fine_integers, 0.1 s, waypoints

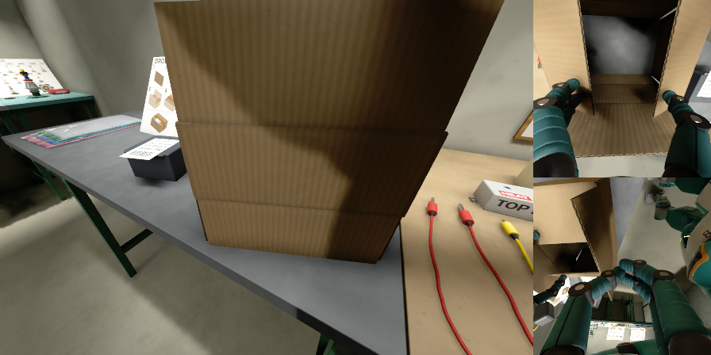R 344 -50 325, 4 37 -93, -100 3 -3, 0, tips 0 -4 144, 12 4 146, -12 4 146. L 529 -7 247, 0 5 -100, 4 100 5, 116, tips 0 67 146, 12 -66 147, -12 -66 147. Base. Head 7 32. Camera 197 10 253, 84 10 -53, 11 -99 0
34383,-4982,32514,-19715,20301,3505,0,0,-414,14399,1151,425,14571,-1152,411,14590,52881,-683,24666,-607,-31356,-854,11590,0,6713,14575,1152,-6620,14702,-1152,-6553,14686,0,0,0,1146,5571

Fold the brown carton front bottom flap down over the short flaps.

34483,-4988,32574,-19801,20358,3440,40,0,-364,14355,1151,387,14532,-1152,371,14554,52882,-674,21919,-601,-31359,-830,10248,0,5860,14718,1152,-6122,14842,-1151,-6013,14826,-6,-65,3,1116,5569
